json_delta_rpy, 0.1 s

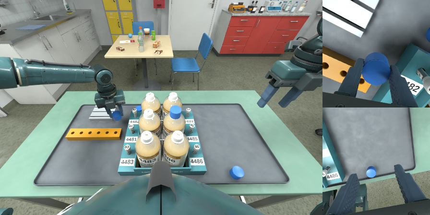R 385 -334 275, 0 0 -100, 0 -100 0, 56. L 510 212 87, 0 0 -100, 27 -96 0, 39. Base. Head 0 45. Camera 111 0 529, 71 0 -71, 0 -100 0

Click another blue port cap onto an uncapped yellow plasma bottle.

{"left": {"position": {"x": 0.2, "y": -9.0, "z": 23.1}, "grip": 0.27}}
